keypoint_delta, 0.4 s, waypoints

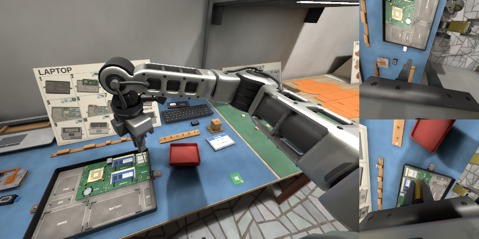R -119 305 256, 0 100 0, 72 0 -69, 16. L -350 223 67, 0 100 0, 30 0 -95, 37. Base. Head -17 39. Camera 419, 0 63 78, 100 0 0

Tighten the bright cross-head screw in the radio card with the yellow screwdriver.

R500496500507500481493500520 L500500500 B500500500
